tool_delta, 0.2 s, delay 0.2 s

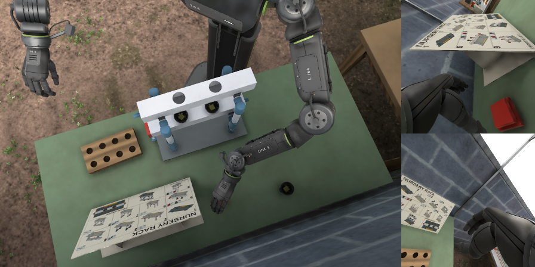R -407 736 318, -3 97 -26, -12 -26 -96, 24, tips 13 21 104, 18 57 105, 3 58 105, -10 58 102, -23 60 92. L 77 1120 26, 12 91 -41, 67 22 71, 81, tips 12 9 104, 18 -87 105, 3 -88 106, -11 -88 102, -23 -87 86. Base. Camera 1215, 0 97 25, 100 0 0

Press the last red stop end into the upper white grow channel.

R500500500500500500499t500500500i500500500m500499500r500501500l500500501 L522521507498469525500t500500501i500501501m500500500r500501500l500500501 B500500500
